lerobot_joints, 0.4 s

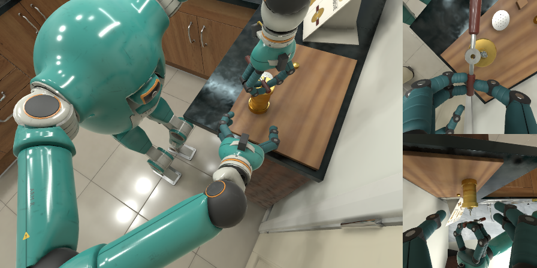R joints 101 68 -60 102 140 -52 -149, 492 1 958, -16 88 -45, -98 -18 -1, 88, tips 0 -53 146, 12 52 147, -12 52 147. L joints 152 61 -100 101 -58 85 114, 481 97 984, 0 0 -100, 67 74 0, 8, tips 0 14 129, 12 -11 130, -12 -11 130. Torso joints 344. Base. Camera 552 -244 1407, -31 33 -89, 86 50 -11
{"right_j1.pos": 101.3, "right_j2.pos": 67.7, "right_j3.pos": -60.3, "right_j4.pos": 102.5, "right_j5.pos": 139.9, "right_j6.pos": -51.8, "right_j7.pos": -148.6, "right_grip.pos": 70, "right_thumb_x.pos": 0.0, "right_thumb_y.pos": -53.3, "right_thumb_z.pos": 145.6, "right_index_x.pos": 11.5, "right_index_y.pos": 52.3, "right_index_z.pos": 146.9, "right_middle_x.pos": -11.5, "right_middle_y.pos": 51.9, "right_middle_z.pos": 146.7, "left_j1.pos": 152.2, "left_j2.pos": 60.7, "left_j3.pos": -100.2, "left_j4.pos": 100.7, "left_j5.pos": -58.0, "left_j6.pos": 84.8, "left_j7.pos": 113.7, "left_grip.pos": 6, "left_thumb_x.pos": 0.0, "left_thumb_y.pos": 13.9, "left_thumb_z.pos": 128.7, "left_index_x.pos": 11.5, "left_index_y.pos": -11.0, "left_index_z.pos": 130.3, "left_middle_x.pos": -11.5, "left_middle_y.pos": -11.1, "left_middle_z.pos": 129.8, "t1.pos": 343.7, "forward.pos": 0.0, "left.pos": 0.0, "turn_left.pos": 0.0}

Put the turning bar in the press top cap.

{"right_j1.pos": 101.3, "right_j2.pos": 67.7, "right_j3.pos": -60.3, "right_j4.pos": 102.5, "right_j5.pos": 139.9, "right_j6.pos": -51.8, "right_j7.pos": -148.6, "right_grip.pos": 70, "right_thumb_x.pos": 0.0, "right_thumb_y.pos": -53.1, "right_thumb_z.pos": 145.6, "right_index_x.pos": 11.5, "right_index_y.pos": 52.3, "right_index_z.pos": 146.9, "right_middle_x.pos": -11.5, "right_middle_y.pos": 51.6, "right_middle_z.pos": 146.9, "left_j1.pos": 152.7, "left_j2.pos": 60.0, "left_j3.pos": -101.0, "left_j4.pos": 100.8, "left_j5.pos": -59.8, "left_j6.pos": 85.4, "left_j7.pos": 114.3, "left_grip.pos": 0, "left_thumb_x.pos": 0.0, "left_thumb_y.pos": 3.7, "left_thumb_z.pos": 123.2, "left_index_x.pos": 11.5, "left_index_y.pos": -1.2, "left_index_z.pos": 124.4, "left_middle_x.pos": -11.5, "left_middle_y.pos": -3.2, "left_middle_z.pos": 124.7, "t1.pos": 343.9, "forward.pos": 0.0, "left.pos": 0.0, "turn_left.pos": 0.0}
